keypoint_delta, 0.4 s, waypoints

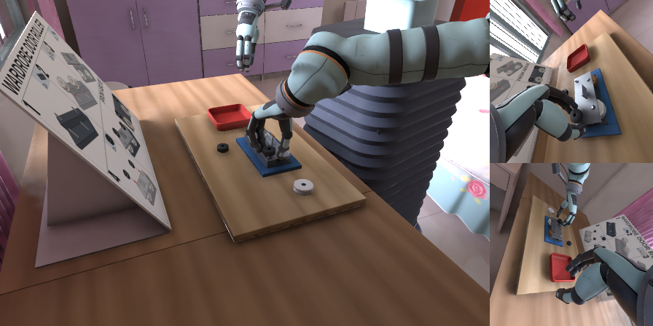R 7 262 824, 0 100 1, -32 0 -95, 33, tips 12 16 104, 20 62 105, 6 62 105. L 46 333 546, 1 100 -2, 77 -2 -64, 30, tips 13 -18 104, 20 -60 105, 6 -60 105. Base. Camera 392, 0 55 83, 100 0 0

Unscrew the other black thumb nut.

R500500501499500499499500499t500501500i500500500 L500499499469501483523498526t500500500i500500500m500500500 B500500500
